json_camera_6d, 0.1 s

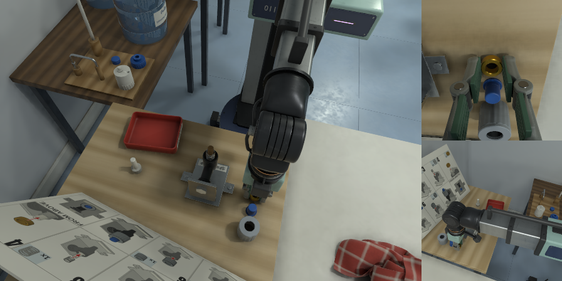R 100 116 633, -2 54 84, 96 24 -14, 23. Camera 617, 2 -54 -84
{"arm": {"position": [0.100, 0.116, 0.633], "rotation": [0.278, -0.808, 0.519, 0.960, 0.244, -0.135], "gripper": 0.023}}

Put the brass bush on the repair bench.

{"arm": {"position": [0.100, 0.118, 0.636], "rotation": [0.278, -0.808, 0.519, 0.960, 0.244, -0.136], "gripper": 0.021}}
